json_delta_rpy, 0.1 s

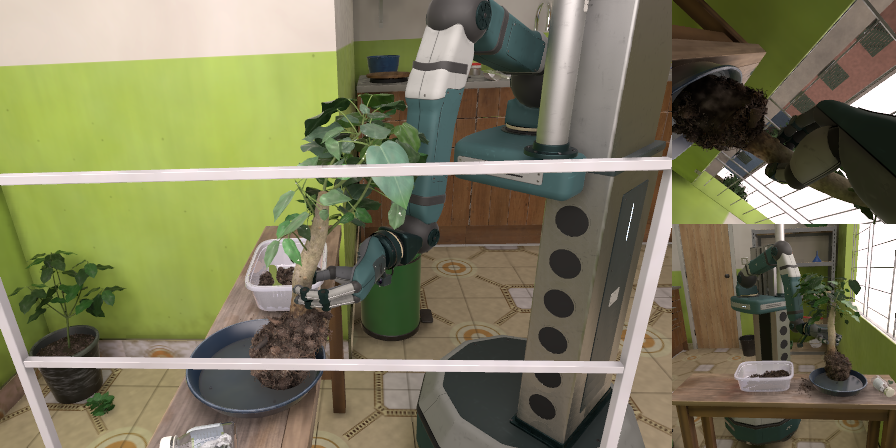R 74 644 155, 58 82 -3, -82 58 -3, 22, tips 15 29 124, 24 65 125, 6 65 125. Camera -433 998 509, 71 -60 -38, -66 -75 -4

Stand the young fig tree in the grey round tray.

{"arm": {"grip": 0.07}}
